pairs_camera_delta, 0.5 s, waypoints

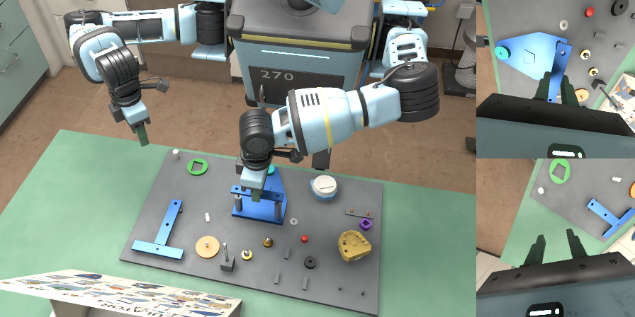R -244 -59 1050, 5 64 77, 52 64 -57, 43. L 46 80 1007, 4 64 77, -24 75 -61, 21. Base. Camera 1843, -5 -64 -77

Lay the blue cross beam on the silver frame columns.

R: position x=+0 y=+0 z=+0 | L: position x=+2 y=+2 z=+5 rotation rx=+0.1 ry=-0.1 rz=+0.0 grip=-6 | base forward=+0 left=+0 turn_left=+0.0
